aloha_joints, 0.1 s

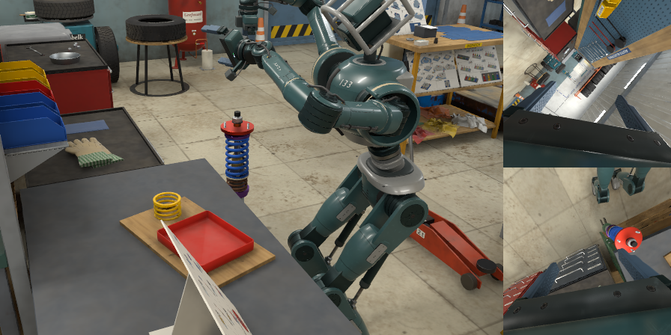R joints -6 131 32 100 -45 101 -151, 351 -328 1177, 0 0 -100, 0 100 0, 110. L joints 107 34 -81 109 49 -28 -1, 501 -65 1250, 58 -82 -4, 43 27 86, 110. Torso joints 332. Base. Camera 680 1502 1602, -17 -88 -43, -98 18 2
[1.867, 0.596, -1.416, 1.911, 0.863, -0.483, -0.021, 1.00, -0.104, 2.281, 0.558, 1.750, -0.786, 1.762, -2.637, 1.00, 0.332, 0.000, 0.000, 0.000]

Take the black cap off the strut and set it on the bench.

[1.844, 0.635, -1.378, 1.993, 1.029, -0.731, 0.208, 1.00, -0.104, 2.282, 0.558, 1.750, -0.786, 1.763, -2.637, 1.00, 0.332, 0.000, 0.000, 0.000]
